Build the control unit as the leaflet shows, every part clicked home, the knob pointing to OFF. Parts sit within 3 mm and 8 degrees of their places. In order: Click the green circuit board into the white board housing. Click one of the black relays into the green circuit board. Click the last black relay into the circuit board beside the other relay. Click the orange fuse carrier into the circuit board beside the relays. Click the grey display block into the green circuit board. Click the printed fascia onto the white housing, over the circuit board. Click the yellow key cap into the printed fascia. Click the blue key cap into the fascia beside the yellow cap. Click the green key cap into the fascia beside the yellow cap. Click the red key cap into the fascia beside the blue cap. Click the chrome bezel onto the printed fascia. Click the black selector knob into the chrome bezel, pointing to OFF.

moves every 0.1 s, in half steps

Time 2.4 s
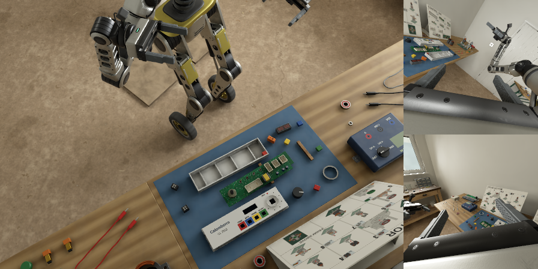C562 R475673406597507476477483404110e406737436 L548713473432508427430464562110e570741575

hold
B500500497
B500500488
B500500476
R498500500 B500500464
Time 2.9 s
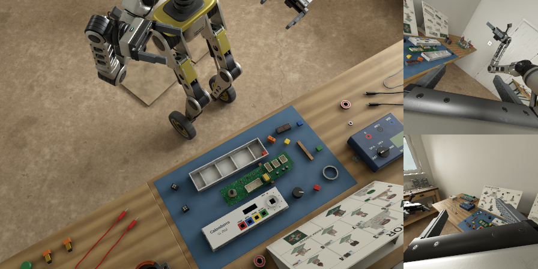C562 R468672406595507471473483405110e403737438 L545713469428508431433464565110e571741572

L498500498 B500500454
R498500500 B500500445
B500500437
R498500500 B500500430
B500500426
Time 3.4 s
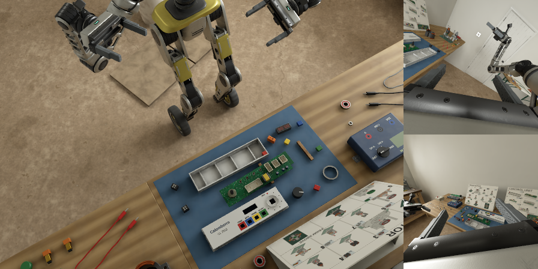C562 R439672409586507450452483414110e384737455 L528713453414508449450464579110e577741548

B500500423
B500500422
B500500423
B500500427
B500500432
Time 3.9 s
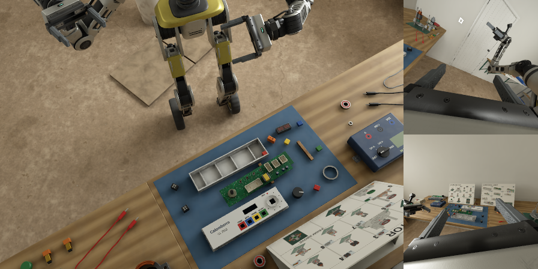C562 R405672423569507428429483431110e365737482 L502713440403508475474464590110e577741517

B500500438
B500500445
B500500455
R502500500 B500500466
B500500477
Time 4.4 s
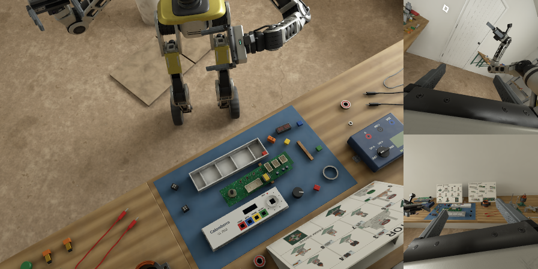C562 R386672436555507417418483445110e357737503 L486713435401508492490464593110e572741496

R502500498 L502500500 B501500489
B506500497
B518500501
B534500500
B547500499
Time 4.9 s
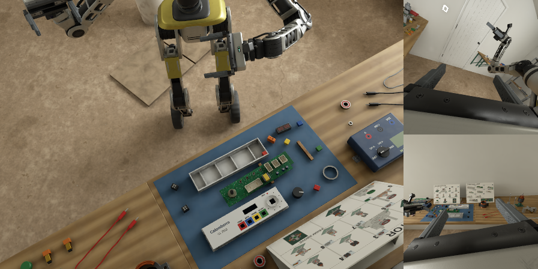C562 R386672427554507416418483446110e357737498 L485712425401508493491464593110e572741487

B554500499
B554500499
B547500499
B535500499
B519500500
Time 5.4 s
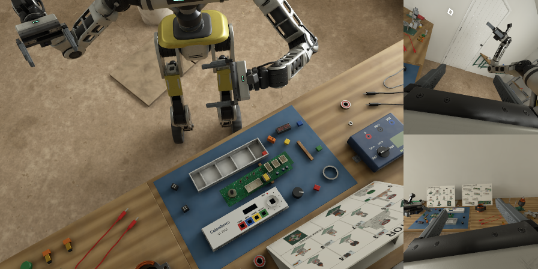C562 R388673402554507416418483446110e359737472 L487713400400508494491464593110e573741461

B507500504
B507500514
B516500529
R504502493 L503502495 B526501544
B535502556
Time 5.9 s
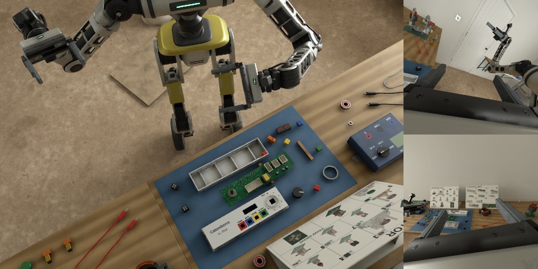C562 R399673386562507422424483438110e362737456 L498713394402508484482464592110e577741461

L504500501 B540503565
R503500496 B543503570
B543502571
B542502568
B538502563
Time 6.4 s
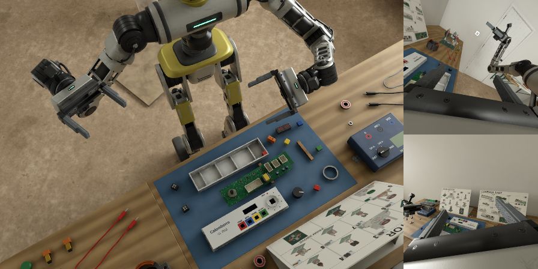C562 R436673348580507440442483420110e381737407 L529713382409508459459464584110e588741467

R500500502 B533502554
B525501542
R497500504 L498500502 B516501527
B507501511
R495498505 L496500501
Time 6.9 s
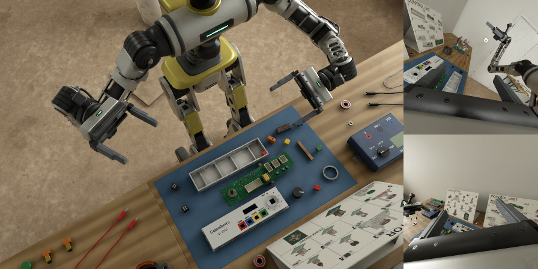C562 R454673336586507450451483414110e396737384 L543713380414508449450464579110e593741472

hold
hold
hold
hold
hold
L496516489500502492460
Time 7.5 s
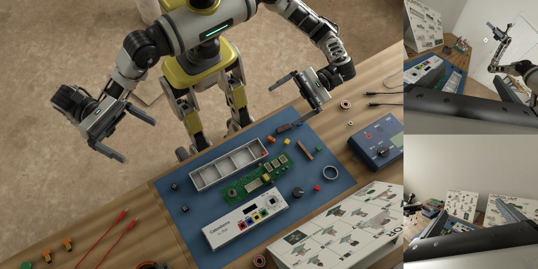C562 R453672336586507450451483414110e396737384 L542713379414508449450464579107e593741472

L491536476500504482460
L485556460501504476460
L483572452502506472468
L479584443500506469500
L478590438500506467500
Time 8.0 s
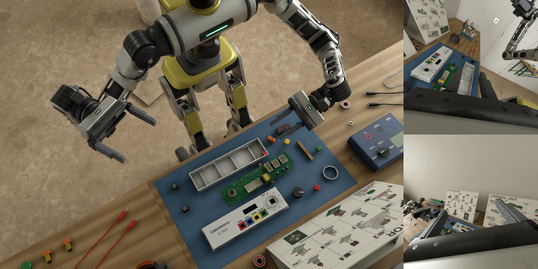C562 R453672336586507449451483414110e396737384 L538731367416530454447477582038e591740461

L478592436500506467500
L480590437500506467500
L481586441500506469500
L482580445500504469500
L485568452500504467500
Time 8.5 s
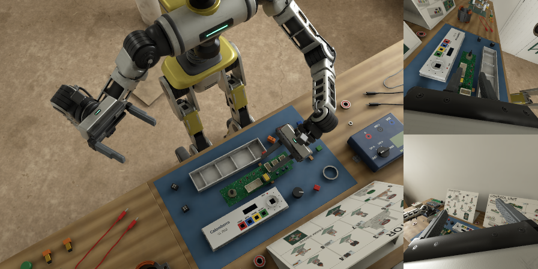C562 R453672336586507449451483414110e396737384 L533755351426553459447492585038e585739445

L491554464500506469500
L498540479499504475500
L501530494500502482500
L502518500500502490500
L500506500499500496500
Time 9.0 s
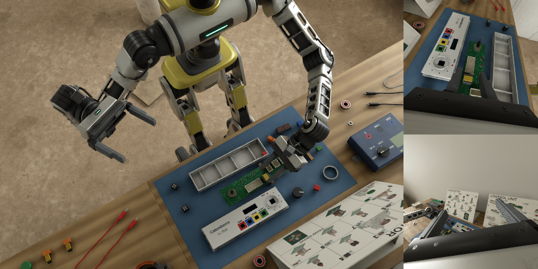C562 R453672336586507450451483414110e396737384 L532763347435566462450501587038e582736438

hold
hold
hold
L500512498502500500500
L501522496
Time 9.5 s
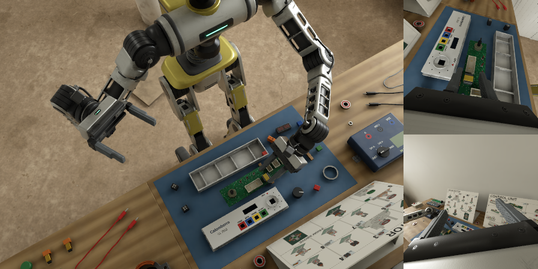C562 R453672336586507450451483414110e396737384 L532765347435566462449501586038e582736438

L501524496
L500518500
L500512500
L500504500
hold
hold
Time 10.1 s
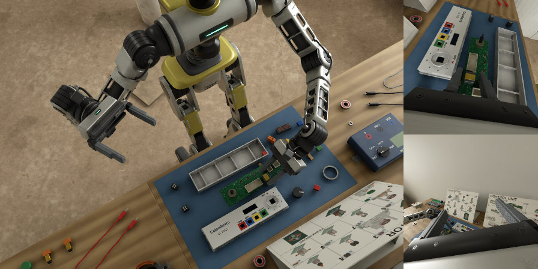C562 R453672336586507450451483414110e396737384 L532768346435566462449500586038e581737438

L500500500500500498462
hold
hold
hold
L500496500
L500480500
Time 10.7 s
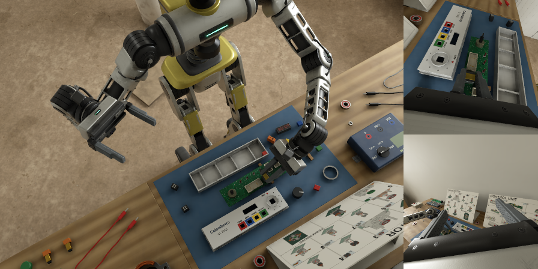C562 R453672336586507450451483414110e396737384 L532768346436567462449501586022e581737438

L498460502498502502500
L484448509496502501500
L468444518496502499500
L452458527494502499500e500506508
L442478533494504501500
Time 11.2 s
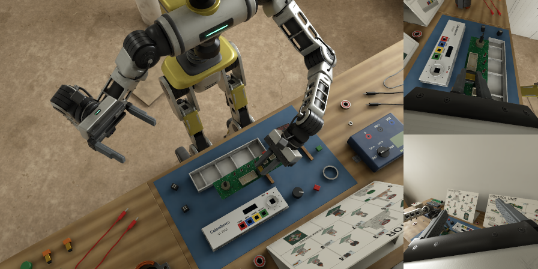C562 R453672336586507450451483414110e396737384 L526756350436566461451504587022e583735439

L437492538494504501500
L438500536494502501500
L442510533496502501500
L452518527496504501500
L475520515
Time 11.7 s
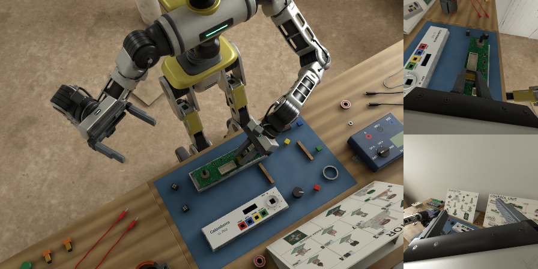C562 R453672336586507450451483414110e396737384 L510757359434563459453508588022e580741442

L493520505496502501500
L500516500
L500510500
hold
hold
